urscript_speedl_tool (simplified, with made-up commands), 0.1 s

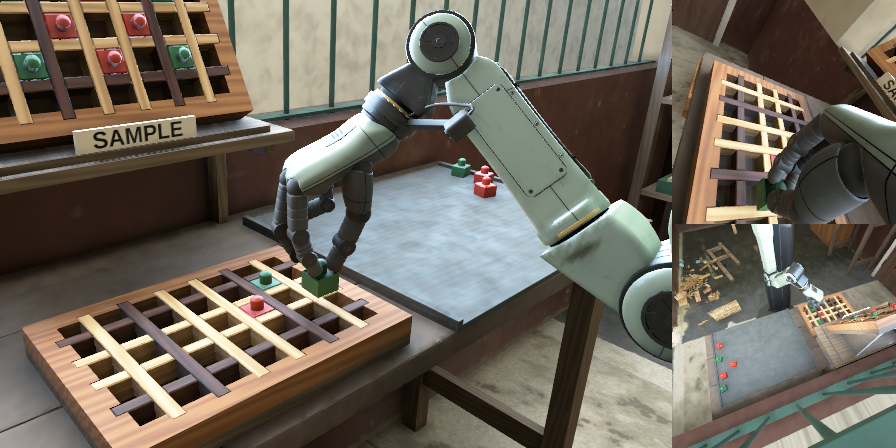R -7 289 616, -2 100 2, -98 -2 -20, 6, tips 20 44 148, 31 68 150, 8 69 150, -14 51 67. Base. Camera 393, 1 37 93, 100 -3 0

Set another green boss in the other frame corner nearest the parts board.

speedl(in_tool([0.020, 0.028, 0.039, 0.01, 0.00, -0.05]), a=5)
rq_move(255)
set_thumb([0.000, 0.000, 0.000])
set_index([0.000, 0.000, 0.000])
set_middle([0.000, 0.000, 0.000])
set_ring([0.000, 0.000, 0.000])
set_base([0.000, 0.000, 0.00])
